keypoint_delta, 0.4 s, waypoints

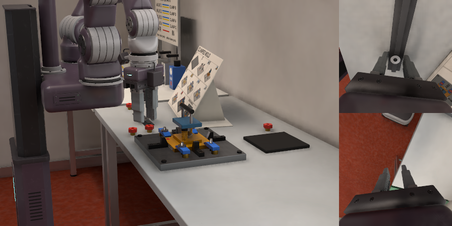R -65 341 1271, 0 100 -1, 67 0 75, 34. L -104 570 2096, 0 100 1, 96 0 28, 44. Base. Camera 592, 0 26 97, 100 1 0

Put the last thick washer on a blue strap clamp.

R500500500500500500501500500 L500500500459501487542500512 B500500500
